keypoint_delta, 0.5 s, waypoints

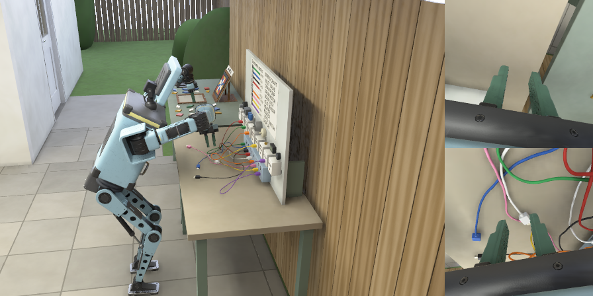R -66 1072 2453, 17 92 -35, 93 -3 37, 30. L -193 907 2843, 20 98 3, -14 0 99, 30. Base. Camera 1160, 0 41 91, 100 0 0

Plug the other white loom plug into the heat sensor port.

R501514466543486478527488504 L500500500 B500500500
